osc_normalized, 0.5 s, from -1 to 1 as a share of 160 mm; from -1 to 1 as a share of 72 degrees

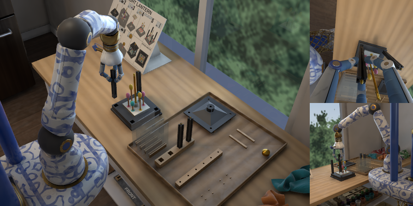R 421 236 191, -1 1 -100, 97 -25 -1, 14, tips 0 -15 146, 15 8 146, -11 7 147. Base. Camera -152 -791 1135, 45 58 -68, 79 -61 0

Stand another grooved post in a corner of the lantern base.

[-0.006, 0.010, -0.166, 0.000, 0.000, 0.000, 1.00, 0.000, 0.000, 0.000, 0.000, 0.000, 0.000, 0.000, 0.000, 0.000, 0.000, 0.000, 0.000]
